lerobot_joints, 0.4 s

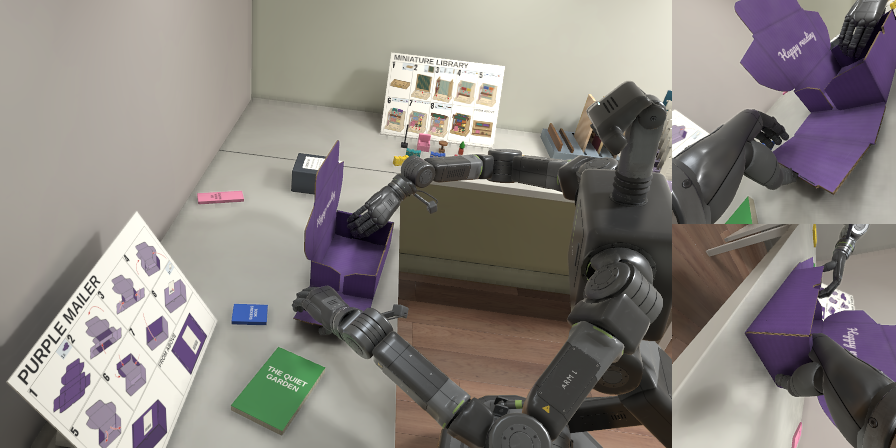R joints 70 45 -64 97 74 -43 -61, 614 -128 808, 67 2 -74, -2 100 0, 5, tips 15 44 124, 20 63 124, 4 65 124, -12 64 121, -27 66 109. L joints 46 54 -34 96 84 -38 -24, 603 243 817, 36 -30 -88, -68 56 -47, 43, tips 14 -17 124, 21 -76 126, 4 -76 125, -12 -77 121, -28 -78 109. Torso joints 179. Base. Camera 367 1104 1658, 20 -81 -56, -95 -30 9
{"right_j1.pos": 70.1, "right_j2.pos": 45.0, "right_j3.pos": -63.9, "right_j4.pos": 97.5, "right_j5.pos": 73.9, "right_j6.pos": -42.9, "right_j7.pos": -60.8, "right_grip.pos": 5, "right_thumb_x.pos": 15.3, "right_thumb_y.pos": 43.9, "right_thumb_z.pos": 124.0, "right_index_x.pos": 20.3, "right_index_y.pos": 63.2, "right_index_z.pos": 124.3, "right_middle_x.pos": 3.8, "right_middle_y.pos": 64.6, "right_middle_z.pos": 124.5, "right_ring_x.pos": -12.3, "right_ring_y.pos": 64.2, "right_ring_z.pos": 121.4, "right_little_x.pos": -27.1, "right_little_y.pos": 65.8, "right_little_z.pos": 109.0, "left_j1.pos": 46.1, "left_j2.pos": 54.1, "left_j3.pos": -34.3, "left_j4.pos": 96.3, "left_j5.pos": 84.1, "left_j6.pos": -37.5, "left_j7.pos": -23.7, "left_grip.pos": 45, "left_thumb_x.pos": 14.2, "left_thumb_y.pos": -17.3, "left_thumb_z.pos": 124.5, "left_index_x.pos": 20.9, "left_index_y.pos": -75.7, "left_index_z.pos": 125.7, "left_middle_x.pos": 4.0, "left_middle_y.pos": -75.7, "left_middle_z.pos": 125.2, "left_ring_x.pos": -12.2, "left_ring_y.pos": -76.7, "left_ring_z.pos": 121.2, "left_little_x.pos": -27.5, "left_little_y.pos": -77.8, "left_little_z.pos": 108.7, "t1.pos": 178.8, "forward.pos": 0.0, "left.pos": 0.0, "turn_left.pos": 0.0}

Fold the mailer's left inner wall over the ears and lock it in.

{"right_j1.pos": 69.6, "right_j2.pos": 45.2, "right_j3.pos": -64.0, "right_j4.pos": 97.6, "right_j5.pos": 73.6, "right_j6.pos": -42.2, "right_j7.pos": -61.2, "right_grip.pos": 0, "right_thumb_x.pos": 16.1, "right_thumb_y.pos": 60.0, "right_thumb_z.pos": 117.0, "right_index_x.pos": 20.8, "right_index_y.pos": 56.6, "right_index_z.pos": 122.1, "right_middle_x.pos": 4.0, "right_middle_y.pos": 62.4, "right_middle_z.pos": 123.2, "right_ring_x.pos": -11.6, "right_ring_y.pos": 60.4, "right_ring_z.pos": 120.4, "right_little_x.pos": -27.1, "right_little_y.pos": 65.6, "right_little_z.pos": 108.9, "left_j1.pos": 55.6, "left_j2.pos": 49.3, "left_j3.pos": -34.4, "left_j4.pos": 94.8, "left_j5.pos": 92.2, "left_j6.pos": -49.1, "left_j7.pos": -29.8, "left_grip.pos": 44, "left_thumb_x.pos": 14.8, "left_thumb_y.pos": -17.5, "left_thumb_z.pos": 124.2, "left_index_x.pos": 21.0, "left_index_y.pos": -75.5, "left_index_z.pos": 125.7, "left_middle_x.pos": 4.0, "left_middle_y.pos": -75.3, "left_middle_z.pos": 125.2, "left_ring_x.pos": -12.1, "left_ring_y.pos": -76.7, "left_ring_z.pos": 121.2, "left_little_x.pos": -27.5, "left_little_y.pos": -77.9, "left_little_z.pos": 108.7, "t1.pos": 178.7, "forward.pos": 0.0, "left.pos": 0.0, "turn_left.pos": 0.0}
